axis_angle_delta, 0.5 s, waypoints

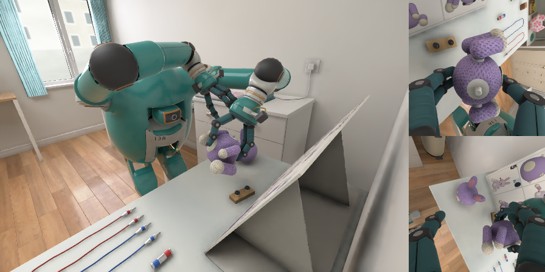R 384 97 183, 54 26 -80, 84 -19 50, 116, tips 0 -68 146, 12 65 147, -12 66 147. L 500 -10 127, -12 -57 -81, -33 -75 57, 75, tips 0 47 145, 12 -44 147, -12 -45 146. Base. Camera 855 -341 380, -74 54 -40, 61 79 -5

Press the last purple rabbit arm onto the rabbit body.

right position: -0.9 1.3 1.1; rotation: 0.78 0.50 -0.39 18.9; thumb: 0.0 0.0 0.0; index: 0.0 0.0 0.0; middle: 0.0 0.0 0.0
left position: -2.3 0.1 -1.1; rotation: 0.36 -0.50 -0.78 24.8; gripper: 6.1; thumb: 0.0 -2.8 -0.4; index: 0.0 2.3 -0.3; middle: 0.0 2.2 -0.3
